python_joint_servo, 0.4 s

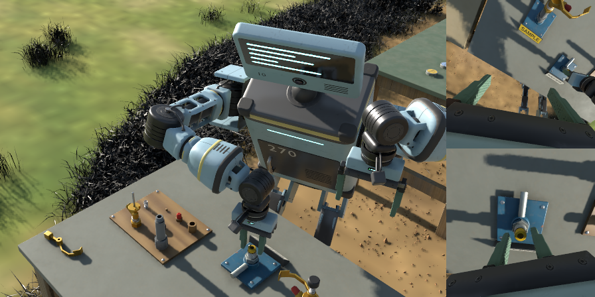R joints 133 13 -102 100 -80 79 -95, 456 -2 897, 1 0 -100, 0 -100 0, 40. L joints 162 45 -99 95 -58 108 -128, 461 258 1165, 0 0 -100, 0 -100 0, 110. Torso joints 364. Base. Camera 1371 334 1914, -74 -35 -58, -43 90 2
right.servo_j([2.313, 0.234, -1.783, 1.748, -1.397, 1.378, -1.665])
right.gripper.move(0.040)
left.servo_j([2.834, 0.794, -1.733, 1.653, -1.019, 1.888, -2.234])
left.gripper.move(0.110)
torso.move(0.364)
base.move(0.000, 0.000, 0.000)

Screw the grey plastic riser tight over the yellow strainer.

right.servo_j([2.340, 0.235, -1.780, 1.747, -1.368, 1.384, -1.671])
